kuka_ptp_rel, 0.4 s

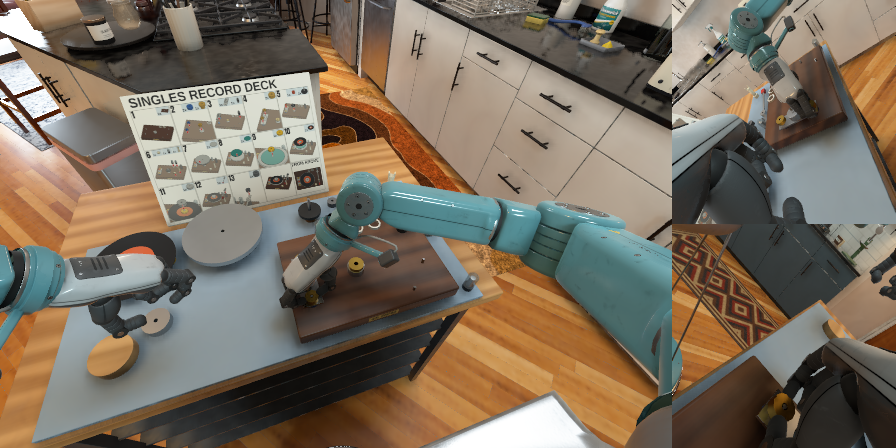R joints 60 34 -69 102 84 -66 -43, 403 -59 61, 0 -1 -100, -17 99 -1, 10, tips 17 28 106, 18 64 107, 6 44 71. L joints 51 55 -45 131 75 -72 -2, 387 152 174, 1 0 -100, -42 91 0, 19, tips 17 -23 106, 17 -70 108, 6 -44 74. Torso joints 308. Base. Head -18 49. Camera 142 -24 561, 63 -20 -75, -30 -95 0

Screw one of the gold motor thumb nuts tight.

R: PTP_REL {A1 -10.08, A2 2.45, A3 3.05, A4 17.38, A5 -41.54, A6 -2.56, A7 61.12}
R: GRIP(0.0)
R: SET_thumb({thumb_x 0.0, thumb_y 1.4, thumb_z -0.1})
R: SET_index({index_x 0.2, index_y -2.4, index_z -0.3})
R: SET_middle({middle_x 0.0, middle_y 0.1, middle_z -5.0})
L: PTP_REL {A1 -0.01, A2 0.05, A3 0.03, A4 0.06, A5 0.02, A6 0.01, A7 0.02}
